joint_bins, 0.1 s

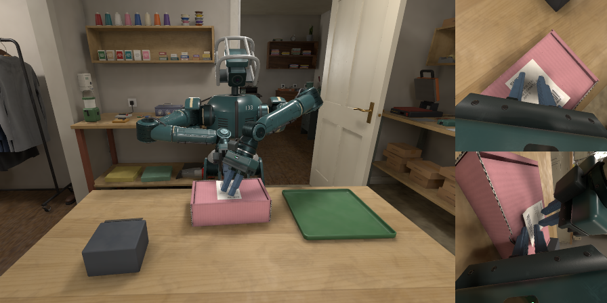R joints 89 30 -98 126 -157 90 8, 496 -59 937, 88 5 -48, 48 2 88, 12. L joints 112 10 -118 77 -67 42 8, 577 -58 936, 33 -42 -85, -79 -62 0, 26. Torso joints 305. Base. Camera 1244 -84 1303, -94 4 -33, 4 100 0

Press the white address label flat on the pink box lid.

128 128 128 131 127 130 129 30 128 128 128 128 128 128 128 61 128 128 128 128
